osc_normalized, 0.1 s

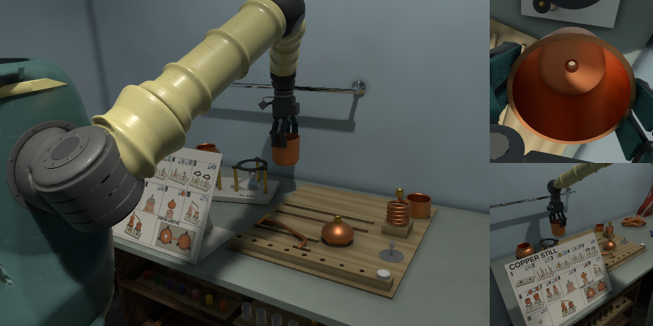R 918 -36 962, 0 -1 -100, 99 17 -1, 96. Camera -267 -781 1397, 74 58 -34, 60 -80 -6

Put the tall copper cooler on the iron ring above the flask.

[-0.059, 0.127, 0.030, -0.001, -0.001, 0.043, -0.55]
